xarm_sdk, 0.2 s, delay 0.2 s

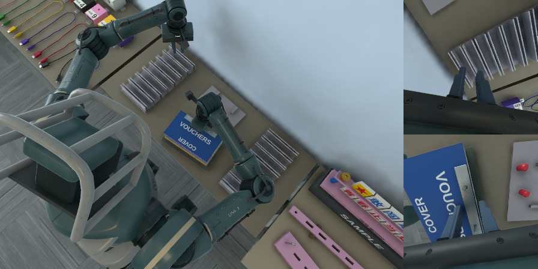R 408 7 856, -2 9 -100, 99 16 -1, 31. L 552 272 931, 0 0 -100, -77 64 0, 20. Base. Camera 119 -219 1807, 26 20 -95, 69 -72 4
right.set_servo_cartesian([407.9, 7.0, 855.8, -179.7, -5.5, 99.0])
right.set_gripper_position(241)
left.set_servo_cartesian([552.3, 272.1, 930.8, 179.8, 0.1, -129.6])
left.set_gripper_position(153)
base.move(0.0, 0.0, 0.0)

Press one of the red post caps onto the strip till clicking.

right.set_servo_cartesian([408.0, 6.9, 875.3, -179.7, -5.5, 99.0])
left.set_servo_cartesian([549.4, 252.3, 927.5, 179.8, 0.1, -129.5])
left.set_gripper_position(253)
base.move(-0.1, 0.0, 0.0)
